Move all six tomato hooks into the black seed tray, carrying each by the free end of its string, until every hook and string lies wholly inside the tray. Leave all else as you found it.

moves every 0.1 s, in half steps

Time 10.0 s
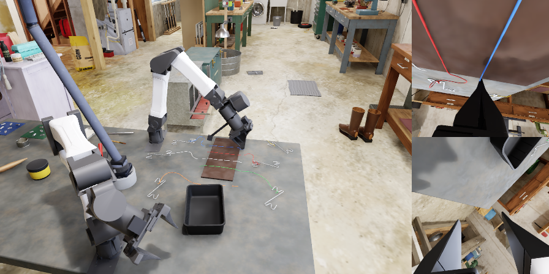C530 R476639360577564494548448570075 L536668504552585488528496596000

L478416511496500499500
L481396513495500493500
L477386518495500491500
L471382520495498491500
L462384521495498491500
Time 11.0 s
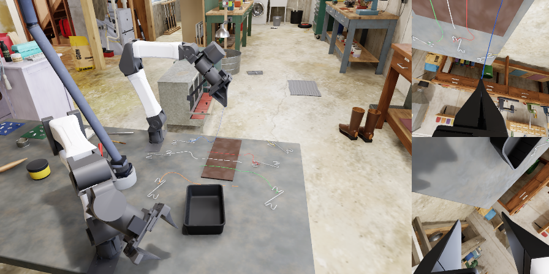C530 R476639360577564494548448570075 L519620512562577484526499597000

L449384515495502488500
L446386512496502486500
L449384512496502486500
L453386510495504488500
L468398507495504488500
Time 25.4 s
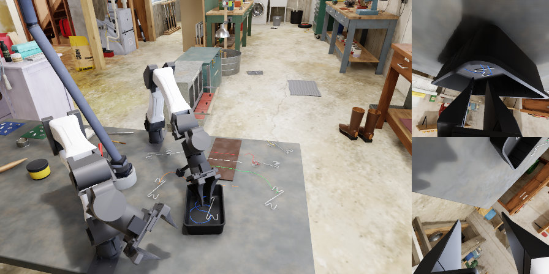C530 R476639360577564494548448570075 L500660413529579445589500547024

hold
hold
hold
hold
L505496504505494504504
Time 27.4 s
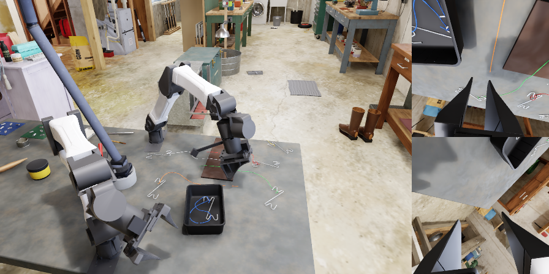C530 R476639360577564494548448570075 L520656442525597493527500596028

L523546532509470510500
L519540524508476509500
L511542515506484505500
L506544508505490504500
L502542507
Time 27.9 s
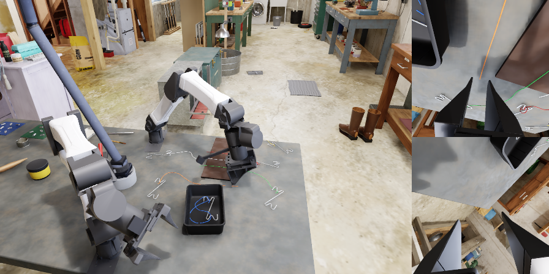C530 R476639360577564494548448570075 L523663445521598499514498599028

L501540508505494504500
L498538512
L500534510
L502530507
L505528507
L505528507
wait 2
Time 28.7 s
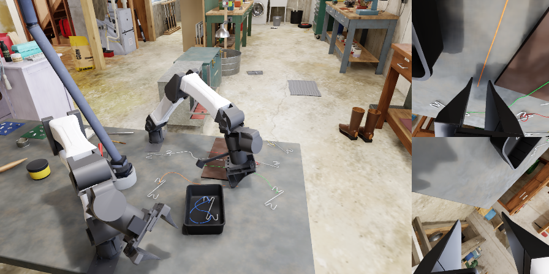C530 R476639360577564494548448570075 L522667446520598500513497599028

L506524499501498498488
L507520495501498498472
hold
L504516498500498500500
L496496499497504497500
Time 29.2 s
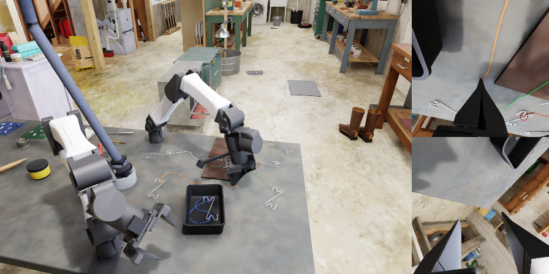C530 R476639360577564494548448570075 L522667446521598501514497599000

L483476499495512493500
L465458502494518492500
L450438498489522488500
L438424493487526484500
L430416494486528483500
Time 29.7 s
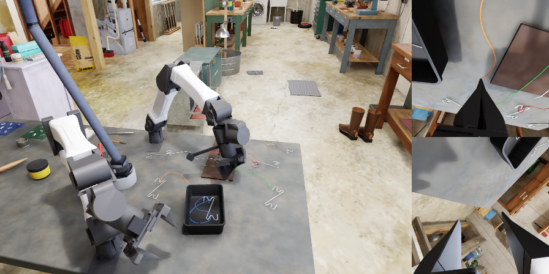C530 R476639360577564494548448570075 L513659447526596493527500596000

L425416500486530483500
L420418509487530484500
L417418509488530483500
L417416506487532481500
L414418509487532481500
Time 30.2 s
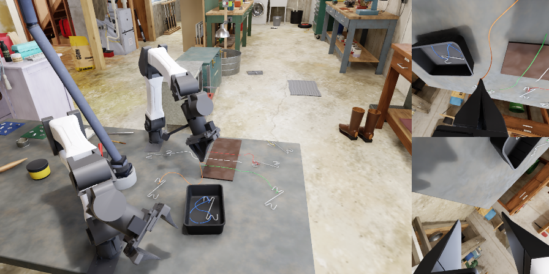C530 R476639360577564494548448570075 L494640447534590474550506586000

L415418515487530481500
L415418515488528483500
L416418513488526483500
L420412509485526480500
L425400500479524478500
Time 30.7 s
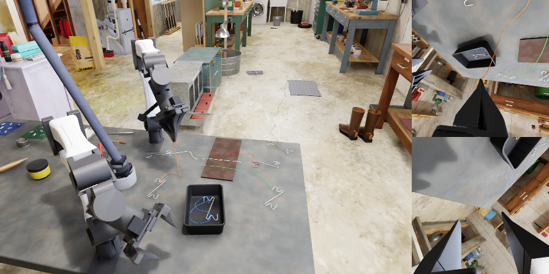C530 R476639360577564494548448570075 L474620447538580454570508571000

L429390495477522478500
L430384494477520478500
L437384492477518478500
L446384487477516478500
L458390478478512479500
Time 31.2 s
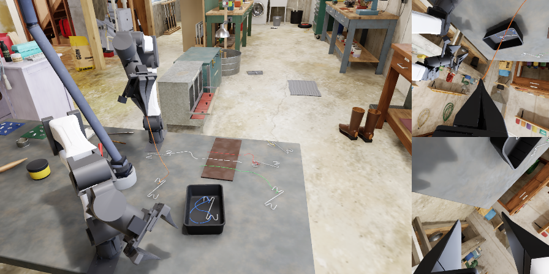C530 R476639360577564494548448570075 L458594444540562433583507556000

L471394466478512479500
L494398454477510478500
L518398450474508478500
L536398444469506477500
L550402440468506476500
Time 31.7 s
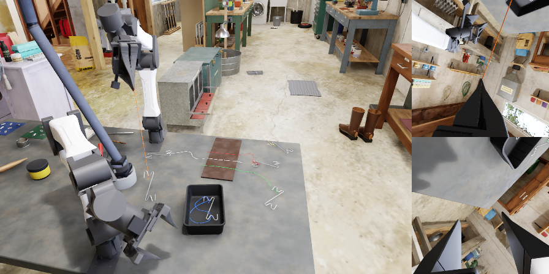C530 R476639360577564494548448570075 L457570433542540419588505548000

L565406437467504478500
L572408435467502478500
L578406435467502478500
L579408436467502478500
L581416443468502479500
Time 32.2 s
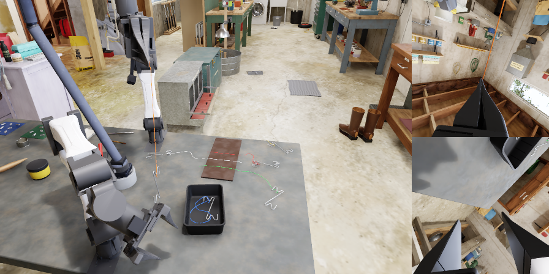C530 R476639360577564494548448570075 L474551418545512411589502545000

L581432453473500480500
L587462461479500485500
L592486467483500489500
L592486480483500489500
L582480492486500489500
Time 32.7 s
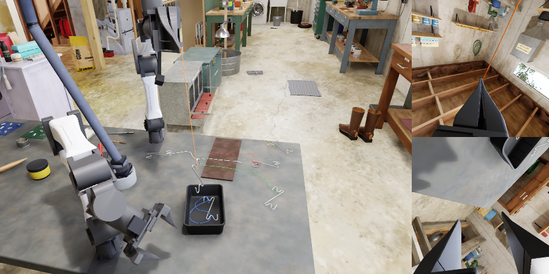C530 R476639360577564494548448570075 L494542410546491412589501546000

L555484496492500491500
hold
hold
L504494495498500496500
L504494495
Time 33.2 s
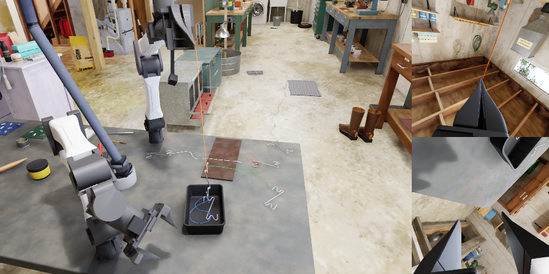C530 R476639360577564494548448570075 L500541410546488412589501546000

hold
hold
hold
hold
hold
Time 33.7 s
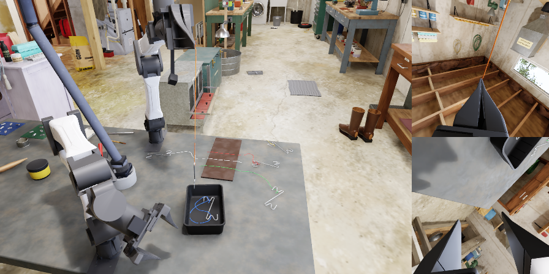C530 R476639360577564494548448570075 L500540410546487412589501546000

hold
hold
hold
hold
hold
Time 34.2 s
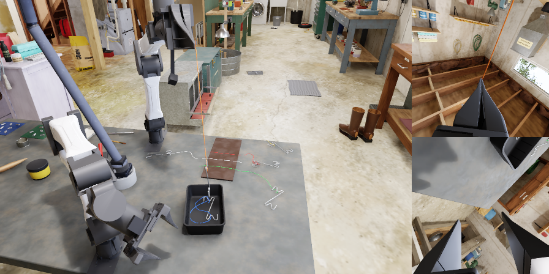C530 R476639360577564494548448570075 L500540410546487412589501546000

hold
hold
L500500487
L495506481500502497500
L495516478503500500500
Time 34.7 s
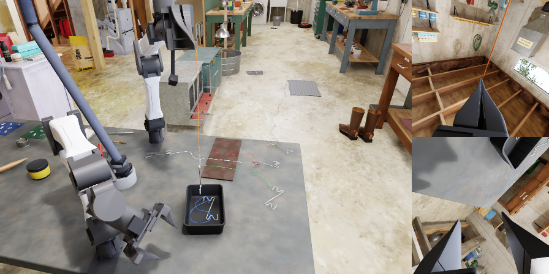C530 R476639360577564494548448570075 L500541409546487412589501546000

L491524480506502499500
L488524483506502499500
L492522485504502501500
L493514484
L497504479500504500500
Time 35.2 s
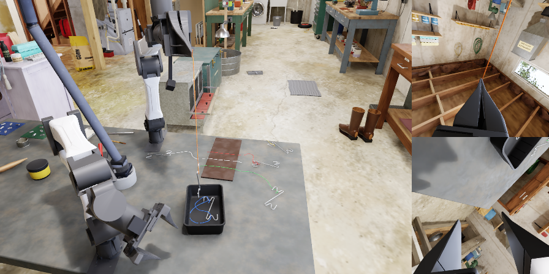C530 R476639360577564494548448570075 L498544406544490411589500545000

L504504470497504497500
L512504463495504496500
L515504460
L515506460
L510532472506500502500
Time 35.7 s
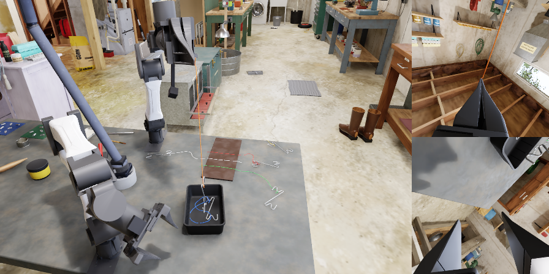C530 R476639360577564494548448570075 L500547399543490410590500543000

L506560487515498507500
L506568505521496509500
L503570521524496512500
L498568553524498512500
L502564579519498511500
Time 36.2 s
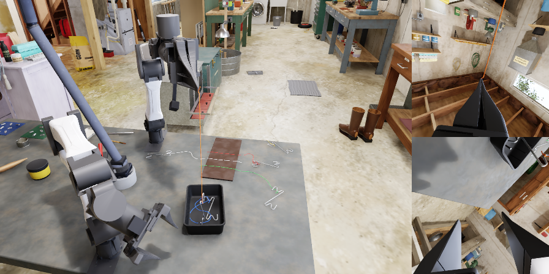C530 R476639360577564494548448570075 L501563400544508410590499544000

L501560577518496510500
L497560554517496511500
L493568533517496511500
L498578527521494512500
L501586521523496514500
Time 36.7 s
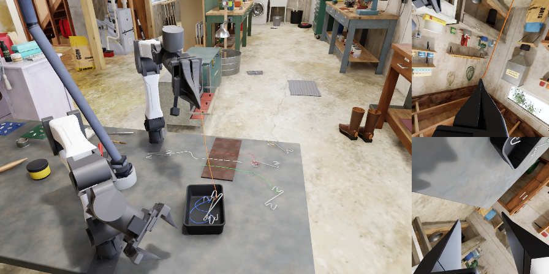C530 R476639360577564494548448570075 L501580411545524414589499546000

L502590517523498514500
L501596511523500514500
L500598503524500515500
L494596485524500515500
L487594469523500516500
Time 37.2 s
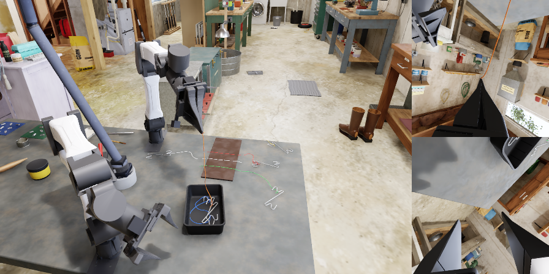C530 R476639360577564494548448570075 L500598411542542419589499546000

L487600466524500515500
L487602469524500515500
L495600478524500515500
L506596484524500515500
L511598493524500515500
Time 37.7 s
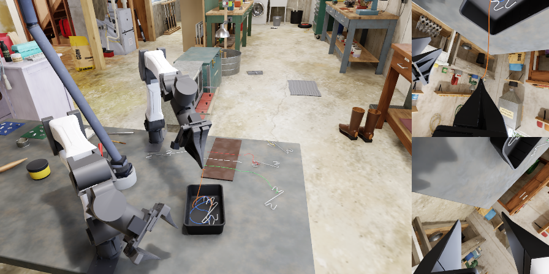C530 R476639360577564494548448570075 L500622406536562430589499546000

L512602505524500515500
L516612521525498513500
L514620530524498512500
L503624534521498512500
L496620530517498511500
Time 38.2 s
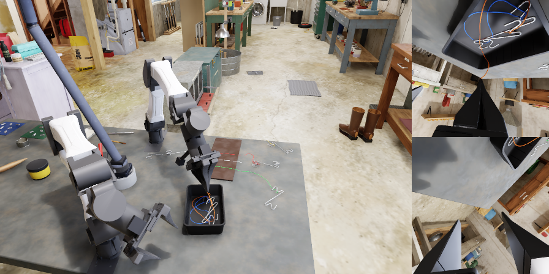C530 R476639360577564494548448570075 L502646410531576442588500547000

L489602522
L487580515506498505500
L491552508
L496530505
L497520503502500501500
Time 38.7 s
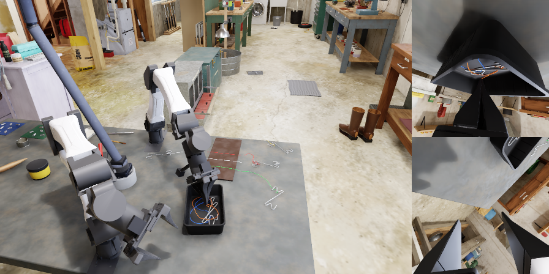C530 R476639360577564494548448570075 L500660412529579446588500547000

L497518503
hold
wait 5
L499514502502500501524
hold
hold
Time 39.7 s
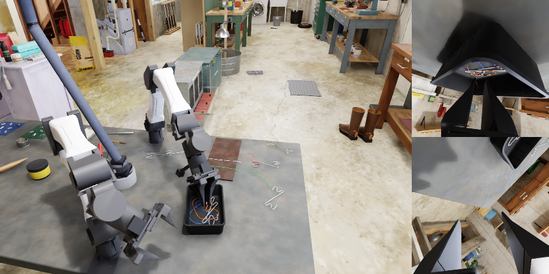C530 R476639360577564494548448570075 L500660413529579446588500547024

hold
hold
hold
hold
hold
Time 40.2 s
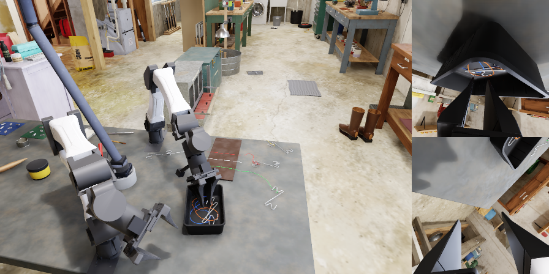C530 R476639360577564494548448570075 L500660413529579446588500547024

L500482503500496500510
L501454511500490500500
L498442540503482503500
L493438565506476502500
L493444590504474501500
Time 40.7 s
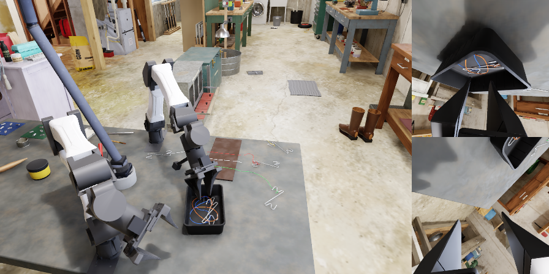C530 R476639360577564494548448570075 L499655420532582453583499555034

L493462611504472501500
L492484629507472504500
L488498633509470505500
L488510630509470505500
L489518623507472504500
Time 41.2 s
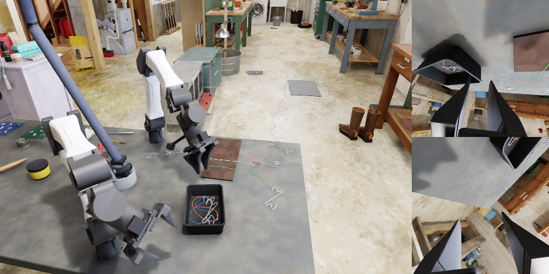C530 R476639360577564494548448570075 L497651446540584464570498572034

L489528623507472504500
L491536620506472502500
L493540603504472501500
L493544583504472501500
L494550557505478504500
